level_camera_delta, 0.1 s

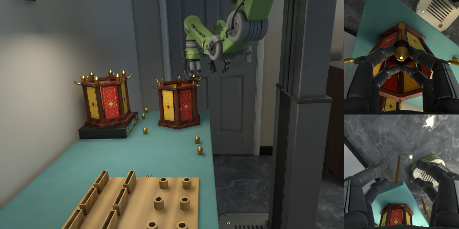R 280 263 1639, 0 100 0, 85 0 -52, 51, tips 18 -33 147, 18 33 147, -18 32 146, -18 -32 146. L 82 242 1319, -6 100 -2, 40 1 -92, 15, tips 18 15 147, 18 -16 147, -18 -8 144, -18 6 143. Base. Camera 455, -2 31 95, 100 6 0

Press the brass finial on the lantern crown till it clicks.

R500500500500500500500t500499500i500500500m500500500r500500500 L500500500500500500505t500504500i500496500m500495500r500505500 B500500500
